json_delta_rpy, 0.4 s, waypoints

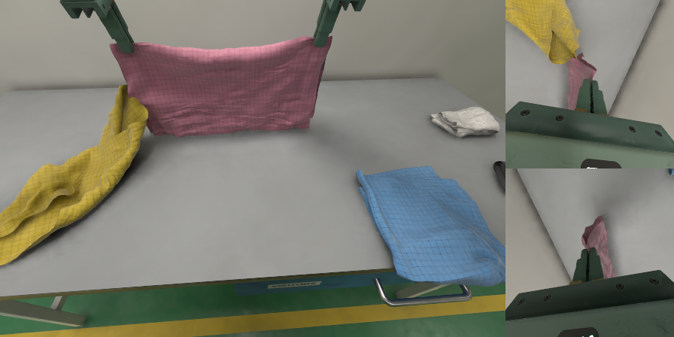R 708 -126 366, 30 5 -95, -95 -5 -30, 2. L 683 228 363, 31 2 -95, 95 6 31, 2. Base. Head 0 48. Camera 268 0 488, 67 0 -74, 0 -100 0

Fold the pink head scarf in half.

{"right": {"position": {"x": -29.1, "y": -4.4, "z": -19.5}, "rotation": {"roll": 0.0, "pitch": 0.1, "yaw": 0.1}, "grip": 0.00}, "left": {"position": {"x": -27.5, "y": -5.5, "z": -18.7}, "rotation": {"roll": 0.0, "pitch": 0.1, "yaw": 0.0}, "grip": 0.00}, "base": {"forward": 0.0, "left": 0.1, "turn_left": 0.0}}
